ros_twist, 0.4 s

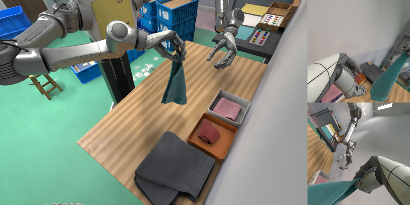R 616 -18 1238, 58 34 -74, 2 90 43, 0, tips 18 44 134, 25 59 136, 6 58 135, -11 53 132. L 643 197 1122, -21 -76 -62, -96 27 0, 40, tips 14 -23 134, 25 -78 136, 6 -79 135, -11 -79 131. Base. Camera 955 -396 1601, -51 36 -78, 64 76 -7

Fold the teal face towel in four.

right_twist: {linear: {x: 0.000, y: -0.002, z: 0.001}, angular: {x: 0.00, y: 0.00, z: 0.00}}
right_gripper: {position: 0.000}
right_thumb: {thumb_x: 0.000, thumb_y: 0.000, thumb_z: 0.000}
right_index: {index_x: 0.000, index_y: 0.000, index_z: 0.000}
right_middle: {middle_x: 0.000, middle_y: 0.000, middle_z: 0.000}
right_ring: {ring_x: 0.000, ring_y: 0.000, ring_z: 0.000}
left_twist: {linear: {x: 0.001, y: -0.001, z: -0.002}, angular: {x: 0.00, y: -0.01, z: -0.01}}
left_gripper: {position: 0.040}
left_thumb: {thumb_x: 0.000, thumb_y: 0.000, thumb_z: 0.000}
left_index: {index_x: 0.000, index_y: 0.000, index_z: 0.000}
left_middle: {middle_x: 0.000, middle_y: 0.000, middle_z: 0.000}
left_ring: {ring_x: 0.000, ring_y: 0.000, ring_z: 0.000}
cmd_vel: {linear: {x: 0.000, y: 0.000}, angular: {z: 0.000}}
